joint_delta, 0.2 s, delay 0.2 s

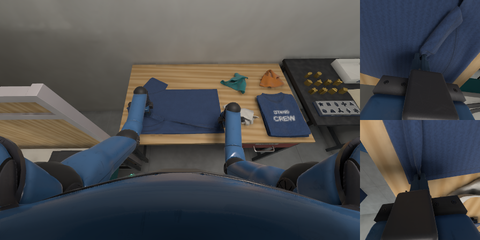R joints 9 9 81 0 -89 -100, 484 -282 828, 0 0 -100, 100 2 0, 4. L joints 1 27 55 0 -82 -89, 585 222 834, 0 0 -100, -100 -2 0, 5. Torso joints 781. Base. Head 0 63. Camera 94 0 1687, 45 0 -89, 0 -100 0

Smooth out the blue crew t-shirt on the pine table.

R500502492500507500496 L500506472500524500502 B500500500
